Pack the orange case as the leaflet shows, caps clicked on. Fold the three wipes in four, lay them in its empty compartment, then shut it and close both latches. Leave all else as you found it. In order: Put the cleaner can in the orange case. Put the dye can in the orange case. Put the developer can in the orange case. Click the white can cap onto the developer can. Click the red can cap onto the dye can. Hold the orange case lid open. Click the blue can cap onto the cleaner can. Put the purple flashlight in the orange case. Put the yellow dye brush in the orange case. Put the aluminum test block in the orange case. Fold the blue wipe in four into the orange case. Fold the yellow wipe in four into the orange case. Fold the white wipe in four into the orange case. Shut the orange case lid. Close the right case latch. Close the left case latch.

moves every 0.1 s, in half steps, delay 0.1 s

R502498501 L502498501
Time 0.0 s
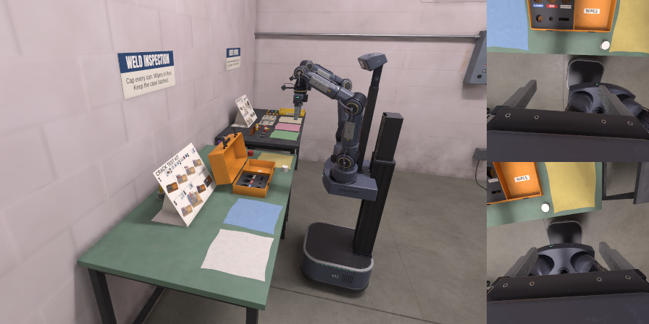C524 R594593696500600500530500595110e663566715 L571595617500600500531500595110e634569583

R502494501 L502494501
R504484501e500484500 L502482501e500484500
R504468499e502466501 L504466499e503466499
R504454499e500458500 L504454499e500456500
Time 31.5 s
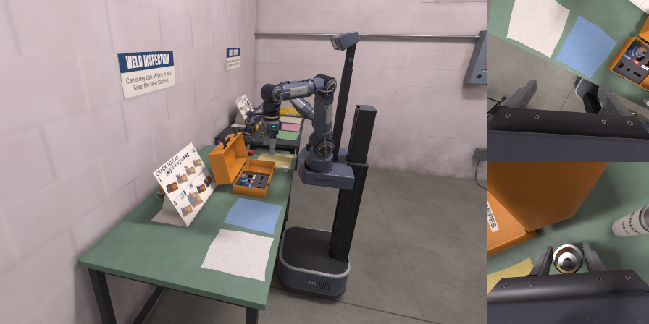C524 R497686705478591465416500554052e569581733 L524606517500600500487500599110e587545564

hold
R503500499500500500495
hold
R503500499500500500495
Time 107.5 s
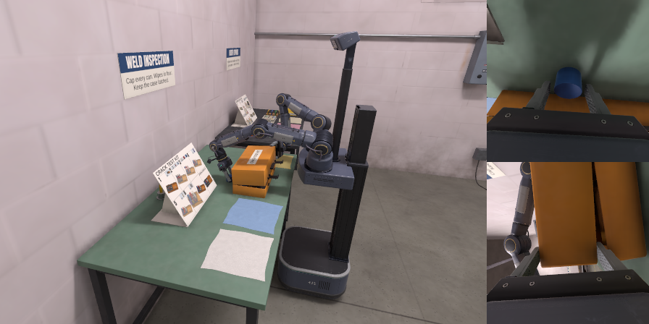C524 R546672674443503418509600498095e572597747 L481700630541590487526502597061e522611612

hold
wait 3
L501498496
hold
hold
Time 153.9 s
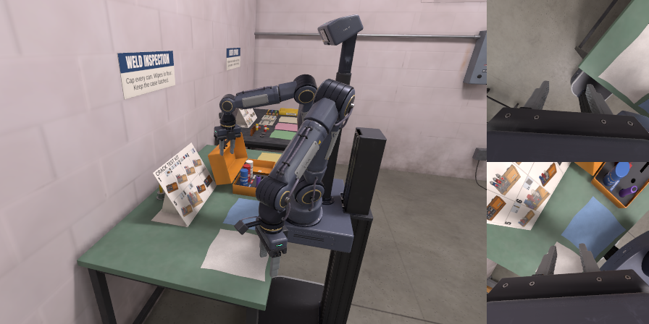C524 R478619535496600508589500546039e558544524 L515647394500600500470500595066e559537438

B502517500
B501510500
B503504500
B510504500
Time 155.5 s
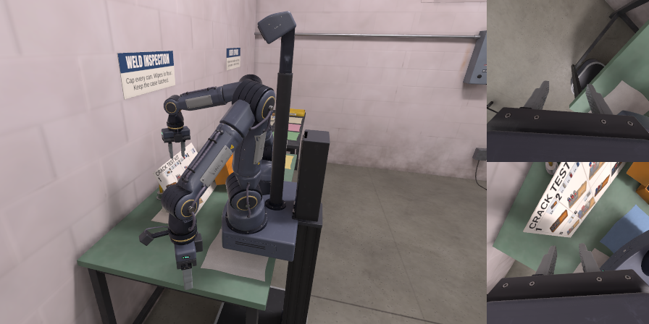C524 R425620526496600508589500545039e505543512 L461647384500600500471500596066e505537426

hold
hold
hold
hold
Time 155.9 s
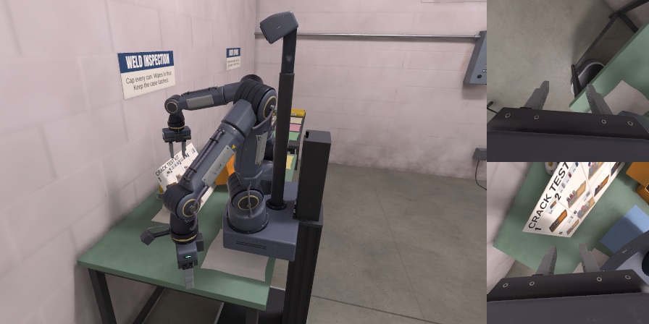C524 R426619526496600508589500545039e504544512 L461647384500600500471500596066e504537426

hold
R500500506500502500500
R486502529500514500500
R471504553500526500500
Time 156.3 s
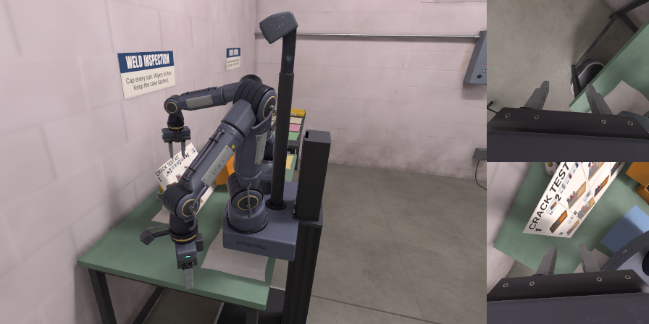C524 R425620527496600508590500543039e504544512 L461647384500600500471500596066e504537426

R464506566500530500500
R465506564500530500497
R465506564499532502500
R462504565499532502500
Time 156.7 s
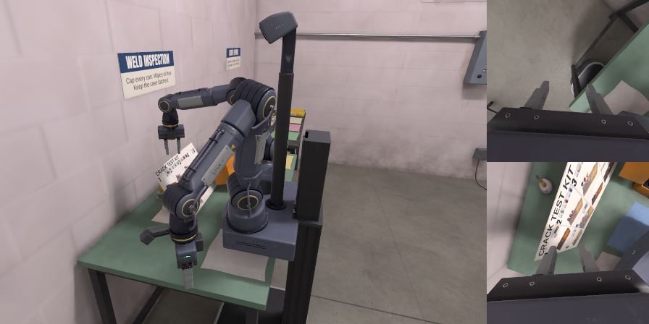C524 R417621540498600509598500522039e493547514 L461647384500600500471500596066e504537426

R465504564500532500500
R465508564500532500500
R464510559499530502500
R465512558499530502500
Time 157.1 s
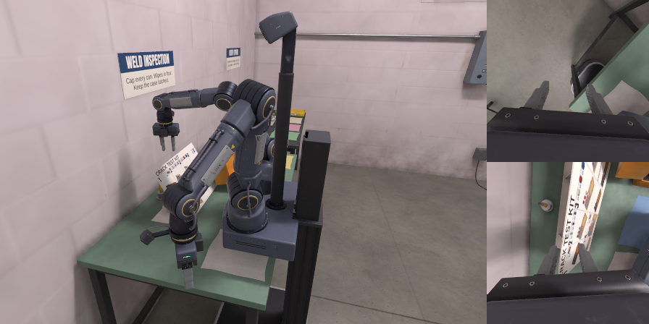C524 R409622552500600509600500500036e481551519 L461647384500600500471500596066e504537426

R467514552497520501500e451530525
R467520550496512501500
R467522546495508502500
R468524542495508502500
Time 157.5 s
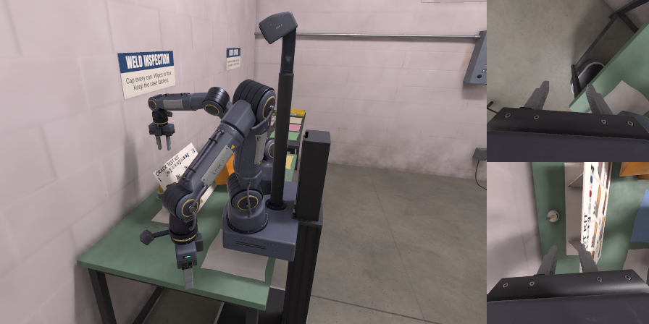C524 R400627565502600506599500483036e470558525 L461647384500600500471500596066e504537426

R469526540495508502500
R470530538495508502500
R471532534495508502500
R477534530495506502500
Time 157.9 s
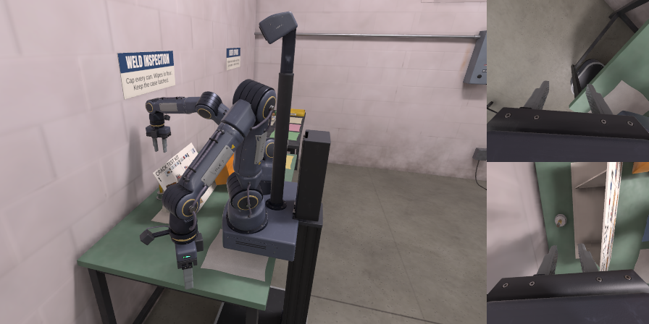C524 R392633573501600502597500477036e461564534 L461647384500600500471500596066e504537426

R483540524
R490544518497502501500
R494548511
R497550508
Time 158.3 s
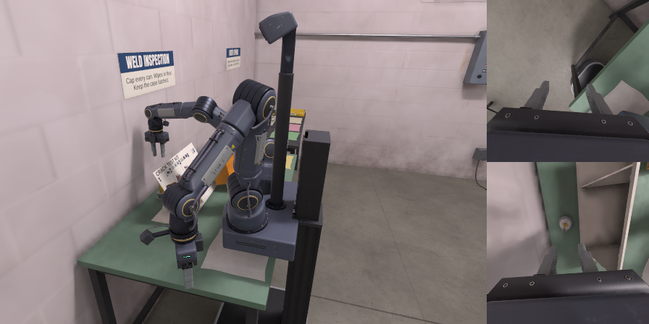C524 R388642578500600500597500474036e456569539 L461647384500600500471500596066e504537426

R501552504
R501552504e486524493
R502552505
R501552504
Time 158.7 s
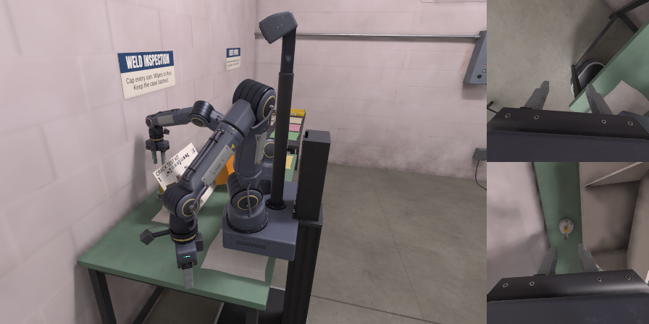C524 R388654578500600500597500474036e453574539 L461647384500600500471500596066e504537426

R501554504
R501550504
R503530503
hold
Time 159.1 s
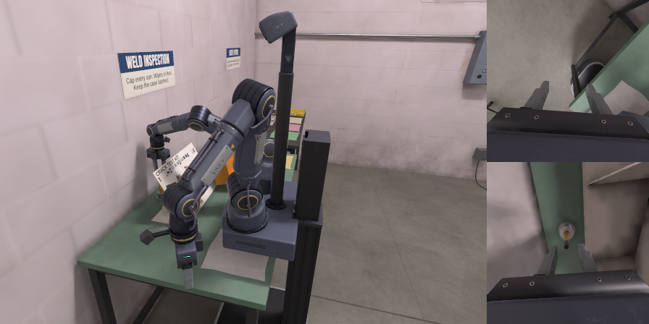C524 R387665579500600500597500474036e450579540 L461647385500600500471500596066e504536426

hold
hold
R502498501
hold
R501510498500500500497
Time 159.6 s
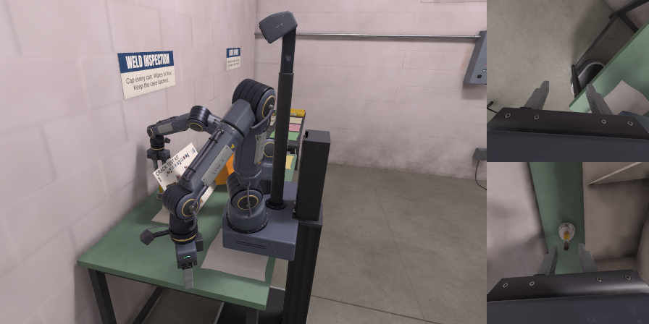C524 R387666579500600500597500474036e449580540 L461647384500600500471500596066e504536426

R496532494
R494550494
R494554492
R496546494
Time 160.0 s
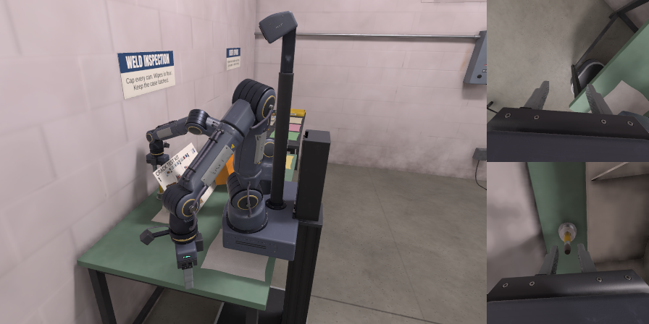C524 R386674578500600500597500474033e448583540 L461647384500600500471500596066e504537426

R499536497
R502530501
R502526501
R502526501
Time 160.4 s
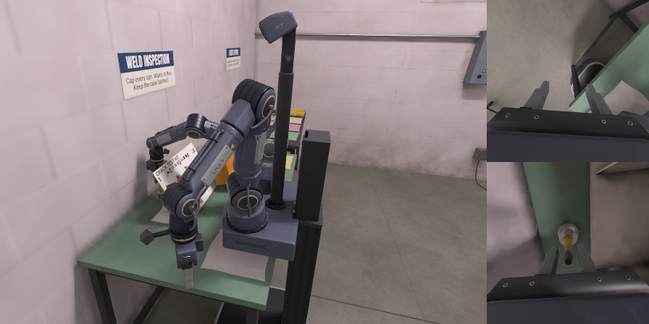C524 R386682577500600500597500474033e446588540 L461647384500600500471500596066e504536426

R502526501e494524494
R501528503e494522498
R502528501e495518502
R504520501
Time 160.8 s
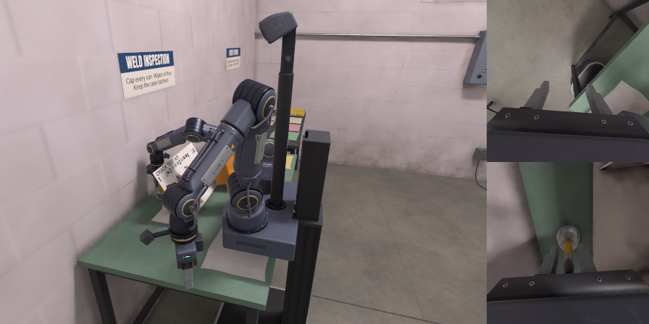C524 R385688577500600500597500474033e444593540 L461647384500600500471500596066e504537426

hold
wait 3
R502498501500500500497
hold
hold
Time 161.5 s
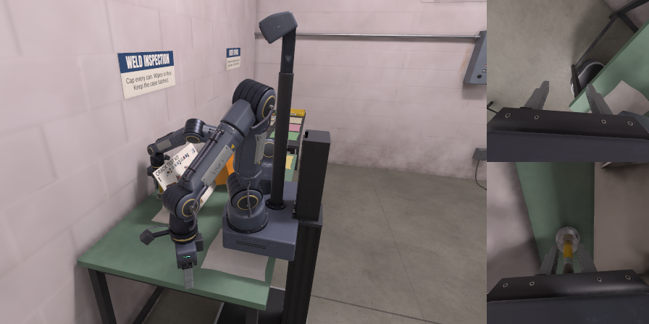C524 R386690577500600500597500474033e444594540 L461647384500600500471500596066e504537426

hold
R501500503500500500497
hold
R502498501500500500497
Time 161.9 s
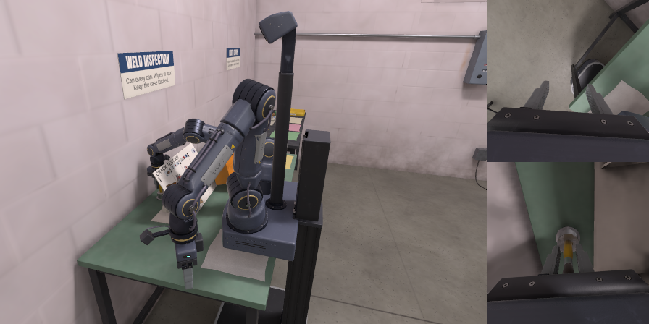C524 R386690577500600500597500474027e444594540 L461647384500600500471500596066e504537426

hold
R504498501499500502497
hold
R502500501500500500497
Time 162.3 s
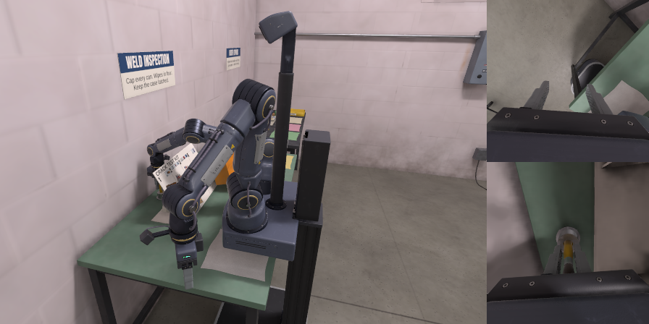C524 R386690577500600500597500474021e444594540 L461647384500600500471500596066e504537426

hold
R502498501500500500497
hold
R502498501500500500497
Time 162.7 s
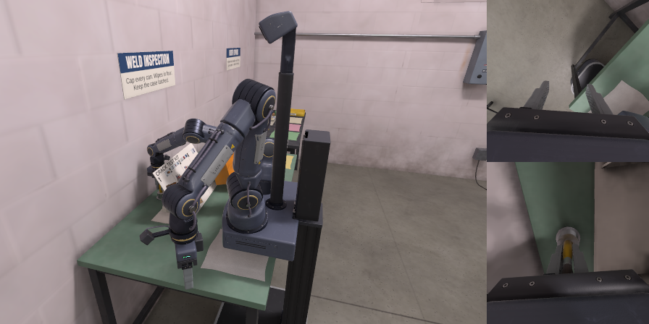C524 R386690577500600500597500474016e444594540 L461647384500600500471500596066e504537426

hold
R503500503500500500497
hold
R502498501
hold
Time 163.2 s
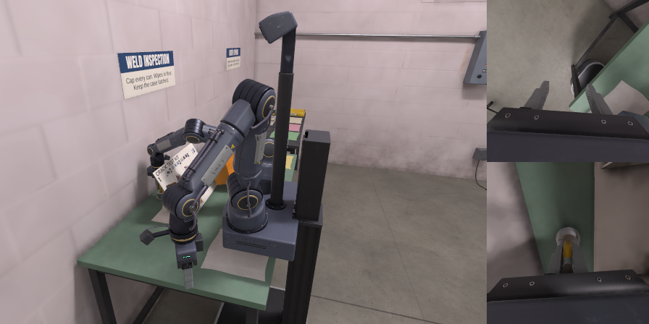C524 R386690577500600500597500474015e444594540 L461647384500600500471500596066e504537426

hold
R502488501
R502480501
R502476501
R504476501
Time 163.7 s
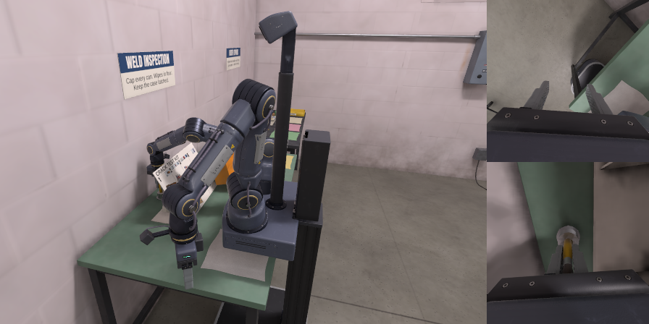C524 R385687577500600500597500474015e444593540 L461647384500600500471500596066e504537426

R502474501
R501476503
R501476503
R502474501
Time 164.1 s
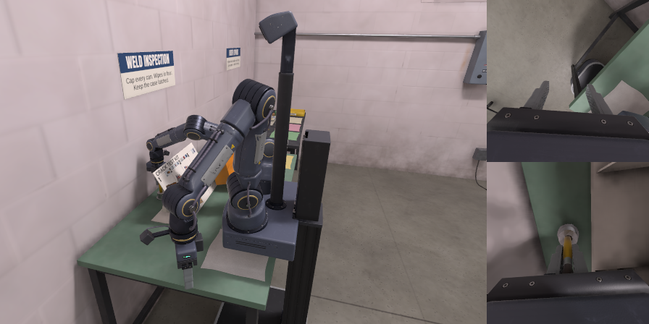C524 R385682577500600500597500474015e445590540 L461647384500600500471500596066e504537426

R504468501
R502462501
R502458501
R502460501
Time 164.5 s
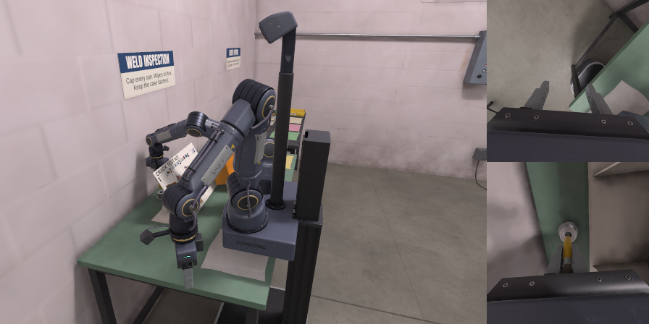C524 R385675577500600500597500474015e447586540 L461647384500600500471500596066e504537426

R504476501
hold
hold
hold
R502464501e507490492
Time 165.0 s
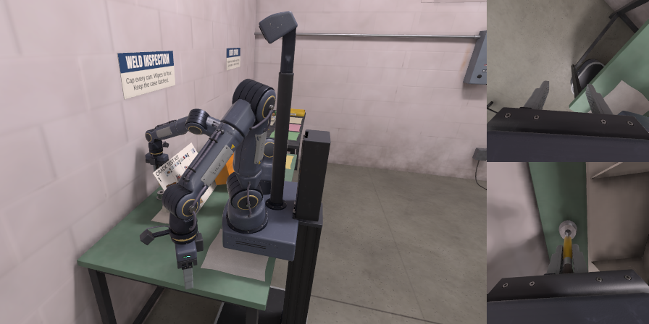C524 R386671577500600500597500474015e448583539 L461647384500600500471500596066e504537426

R504426501
R504410499
R504414501
R504414501
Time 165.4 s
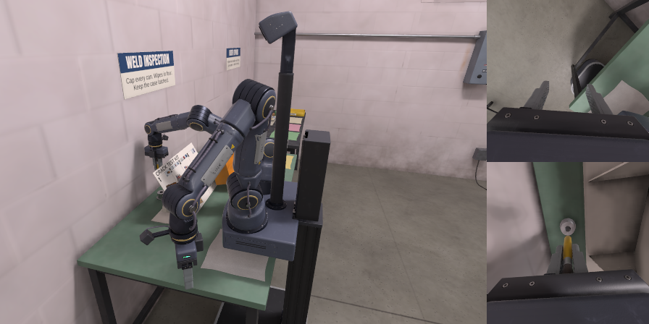C524 R386659577500600500597500474015e451578539 L461647384500600500471500596066e504537426

R506414500
R511418500
R515424499
R520428498e521472495
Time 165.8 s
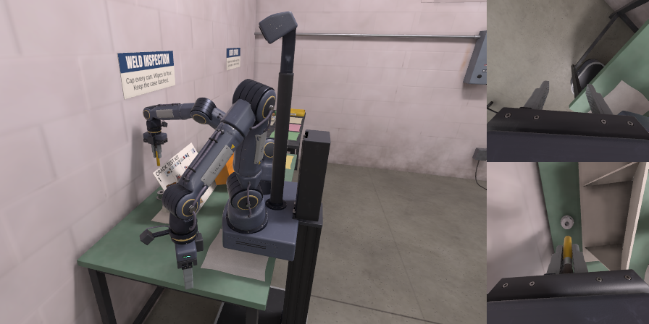C524 R386642577500600500597500474015e455570540 L461647384500600500471500596066e504537426

R527430497e525470490
R534438495
R538444494
R544452495
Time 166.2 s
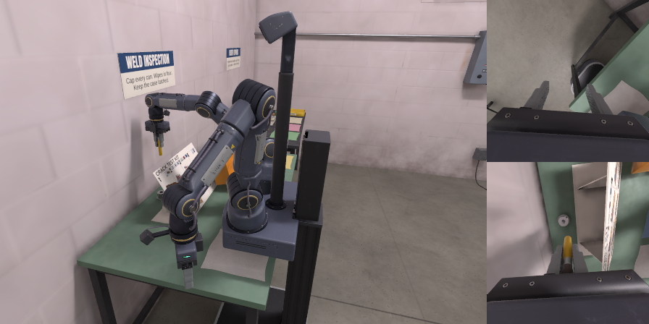C524 R392625576500600500597500474015e461563538 L461647384500600500471500596066e504537426

R553458493
R560470492500504500500
R568480492500510500500
R575490493500512500500e554466468
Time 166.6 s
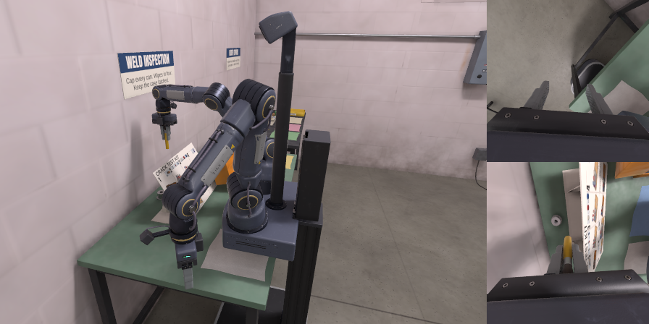C524 R403616574500600500596500473015e471554535 L461647384500600500471500596066e504537426

R580496490500512500500
R582502489501512498500
R582504489501512498500
R584504490500512500500
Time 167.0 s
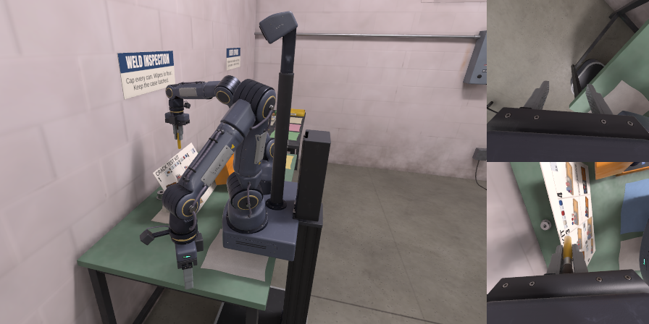C524 R419616572500600500593500464015e484546529 L461647384500600500471500596066e504537426

R584502490500512500500
R584504490500512500500
R584504490501512498500e564486476
R584504491501512498500e562492475
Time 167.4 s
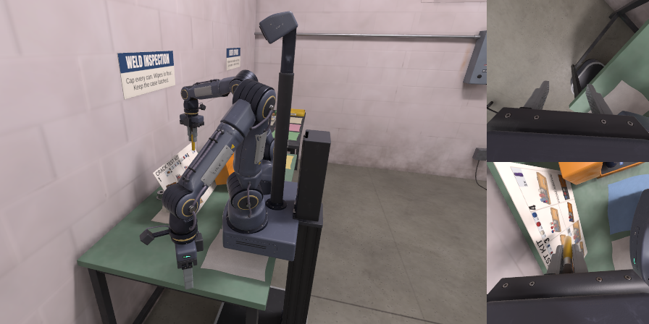C524 R437617570499600500590501456015e499540525 L461647384500600500471500596066e504537426

R583506493500512500500e562494475
R582508497498510499500
R582512502501512498500
R579516511501520498500
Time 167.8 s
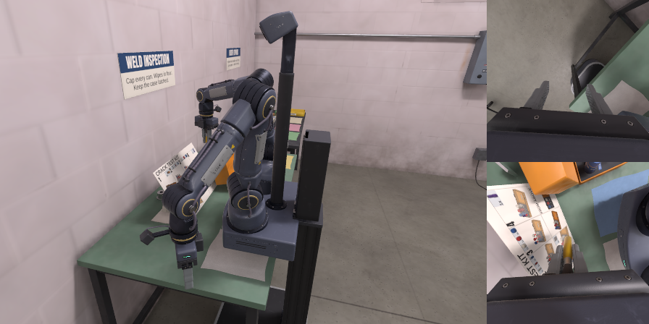C524 R455618568499600500586501448015e513538520 L461647384500600500471500596066e504537426

R574520518500528500500
R572526525500532500500
R572530530501534498500
R572530532501532498500
